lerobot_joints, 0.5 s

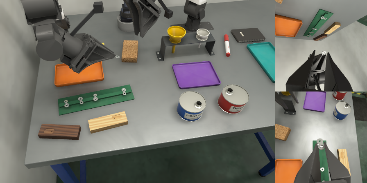R joints 8 12 95 61 47 85, 395 -104 181, 5 70 -71, 94 20 26, 15. L joints 54 -9 111 28 94 -19, 313 -1 186, 52 -57 -64, 85 44 29, 27. Camera 899 -115 619, -62 11 -78, 17 99 1
{"right_j1.pos": 7.8, "right_j2.pos": 12.4, "right_j3.pos": 95.0, "right_j4.pos": 60.9, "right_j5.pos": 46.7, "right_j6.pos": 84.6, "right_grip.pos": 20, "left_j1.pos": 53.9, "left_j2.pos": -8.8, "left_j3.pos": 111.0, "left_j4.pos": 27.5, "left_j5.pos": 94.5, "left_j6.pos": -18.6, "left_grip.pos": 37}

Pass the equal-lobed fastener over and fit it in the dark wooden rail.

{"right_j1.pos": -0.8, "right_j2.pos": 19.9, "right_j3.pos": 88.3, "right_j4.pos": 62.8, "right_j5.pos": 55.7, "right_j6.pos": 91.5, "right_grip.pos": 20, "left_j1.pos": 53.4, "left_j2.pos": -14.0, "left_j3.pos": 114.1, "left_j4.pos": 29.4, "left_j5.pos": 94.2, "left_j6.pos": -18.8, "left_grip.pos": 36}
